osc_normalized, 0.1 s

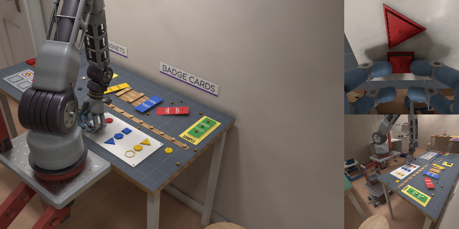R 517 168 818, -33 2 -94, -3 -100 -1, 21, tips 18 -19 131, 18 18 130, -18 15 129, -18 -15 129. Base. Camera -138 -694 1657, 67 46 -58, 59 -80 5

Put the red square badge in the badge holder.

[0.002, 0.000, -0.008, 0.000, 0.000, 0.000, 0.90, 0.000, -0.004, 0.008, 0.000, 0.012, 0.009, 0.000, 0.000, 0.000, 0.000, 0.000, 0.000, 0.000, 0.000, 0.000]
